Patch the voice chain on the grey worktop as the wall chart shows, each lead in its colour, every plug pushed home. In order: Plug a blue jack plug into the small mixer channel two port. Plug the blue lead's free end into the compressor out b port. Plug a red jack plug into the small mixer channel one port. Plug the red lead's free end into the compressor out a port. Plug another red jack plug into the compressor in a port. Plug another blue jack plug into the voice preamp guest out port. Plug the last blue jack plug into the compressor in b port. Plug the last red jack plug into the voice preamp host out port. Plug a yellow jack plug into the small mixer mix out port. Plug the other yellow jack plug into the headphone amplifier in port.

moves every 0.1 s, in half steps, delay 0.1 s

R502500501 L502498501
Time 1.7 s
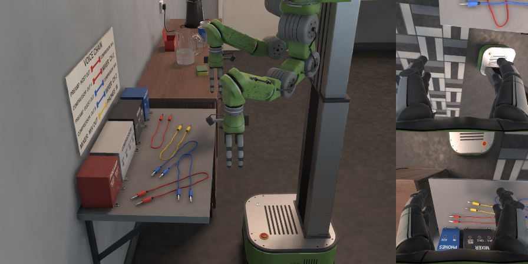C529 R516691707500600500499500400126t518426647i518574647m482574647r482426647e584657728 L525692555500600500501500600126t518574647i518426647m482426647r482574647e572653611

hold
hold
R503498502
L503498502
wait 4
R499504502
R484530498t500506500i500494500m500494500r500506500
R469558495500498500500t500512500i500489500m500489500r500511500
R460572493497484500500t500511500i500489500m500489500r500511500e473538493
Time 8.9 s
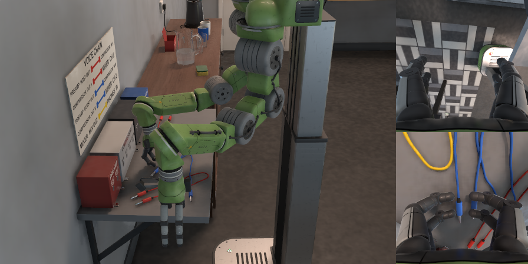C529 R456739609520597489585477453023t518480631i518520631m482520631r482480631e516670632 L479691467500600500502500600126t518574647i518426647m482426647r482574647e524653517

R500520497 L499508494
hold
hold
hold
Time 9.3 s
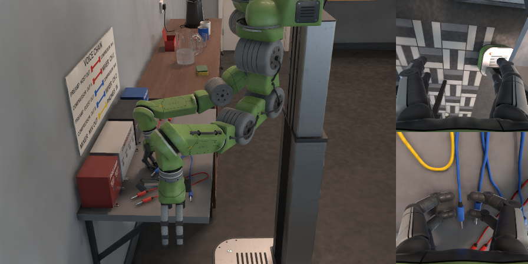C529 R456743609520597489585477453023t518480631i518520631m482520631r482480631e516672632 L479691467500600500502500600126t518574647i518426647m482426647r482574647e524653517

hold
R500504497
R499506494
R499506492t500499500
R499506494500498500500t500499500
hold
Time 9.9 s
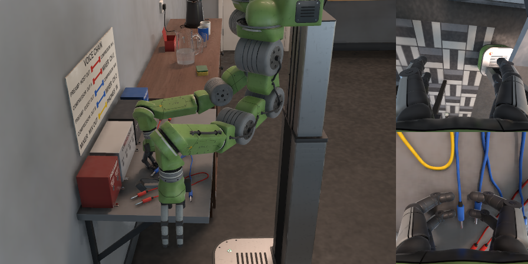C529 R456743608520597489585477452023t518481631i518520631m482520631r482480631e516672632 L479691467500600500502500600126t518574647i518426647m482426647r482574647e524653517

hold
Rt500502500i500497500m500497500r500503500
Rt500505500i500495500m500495500r500505500
Ri500495500m500495500
Ri500495500m500495500r500505500
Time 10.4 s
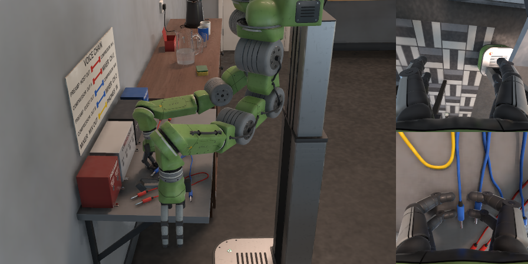C529 R455743608519597489585478453019t518483630i518518631m482518631r482483630e516672632 L479691467500600500502500600126t518574647i518426647m482426647r482574647e524653517

Rt500503500i500495500m500495500r500505500
Ri500495500m500495500r500505500
Rt500503500i500495500m500499500r500499500
Rt500503501i500495500r500499500
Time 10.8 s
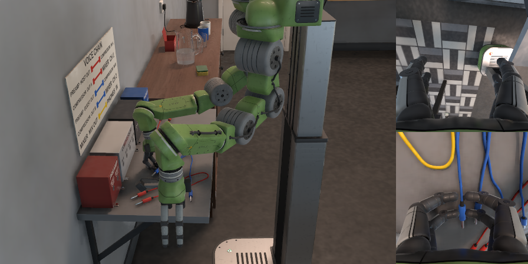C529 R456743608520597489585477453008t518487630i518512631m482513631r482487631e516672632 L479691467500600500502500600126t518574647i518426647m482426647r482574647e524653517

Rt500504500i500495500m500500499
Rt500504500i500495500
Rt500504500i500495500
Rt500505500i500494499
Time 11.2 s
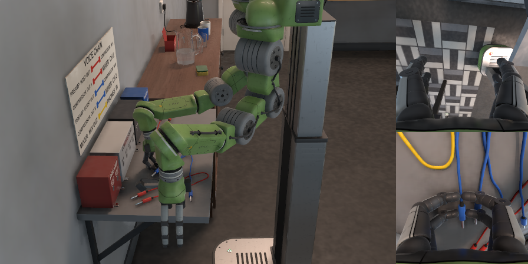C529 R456743608520597489585477453000t518491631i518507631m482513631r482486631e516672632 L479691467500600500502500600126t518574647i518426647m482426647r482574647e524653517

Rt500503499i500498499
Rt500507494i500487491m500489494r500511494
Rt500514489i500478483m500479487r500521487
Rt500519484i500472475m500474480r500527480
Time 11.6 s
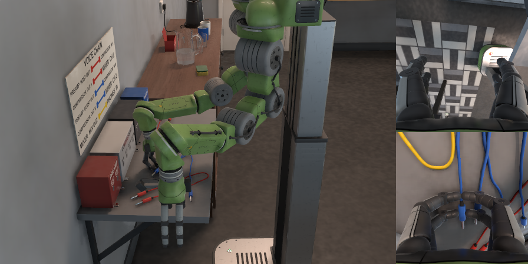C529 R456743608520597489585477453000t518492632i518506632m482512630r482488630e516672632 L479691467500600500502500600126t518574647i518426647m482426647r482574647e524653517

Ri500472476m500474481r500526481
hold
hold
R500480497
